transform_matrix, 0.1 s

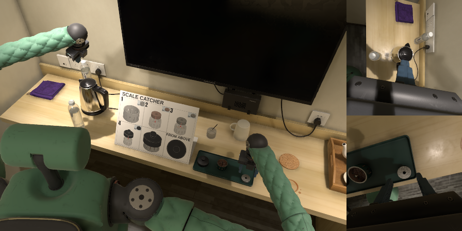R 392 -690 68, -1 0 -100, -34 -94 1, 60. L 815 148 399, 36 28 -89, 85 -50 18, 0. Base. Camera -382 -350 1205, 71 1 -70, 2 -100 0
right matrix: 0.940 -0.342 -0.005 0.392 -0.342 -0.940 -0.003 -0.690 -0.004 0.005 -1.000 0.068; gripper: 0.060
left matrix: 0.390 0.848 0.357 0.815 0.820 -0.497 0.283 0.148 0.418 0.182 -0.890 0.399; gripper: 0.000
base: 0.000 0.000 0.000

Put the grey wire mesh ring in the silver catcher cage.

right matrix: 0.939 -0.343 -0.006 0.391 -0.343 -0.939 -0.004 -0.690 -0.004 0.005 -1.000 0.049
left matrix: 0.390 0.848 0.358 0.815 0.820 -0.497 0.283 0.148 0.418 0.183 -0.890 0.399
base: 0.000 0.000 0.001
